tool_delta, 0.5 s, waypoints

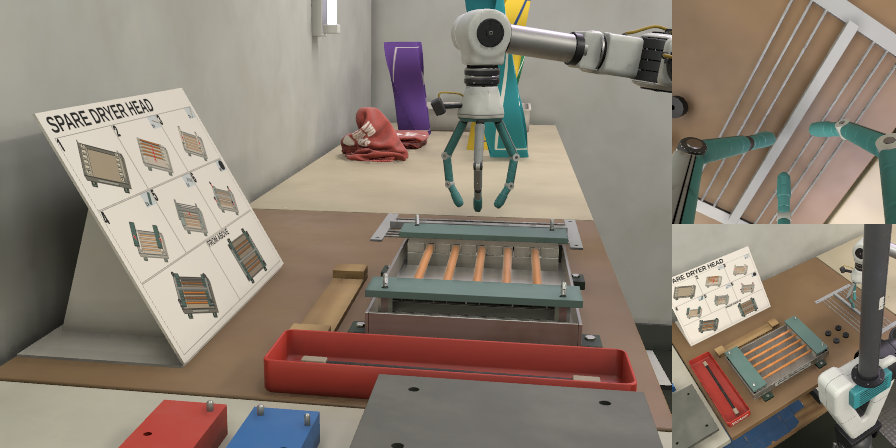R 247 296 1539, 0 100 0, 19 0 98, 49, tips 0 -17 199, 33 19 200, -33 19 200. Camera 325, 0 21 98, 100 0 0

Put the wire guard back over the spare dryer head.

R500500536500500500501t500500500i500500500m501500500
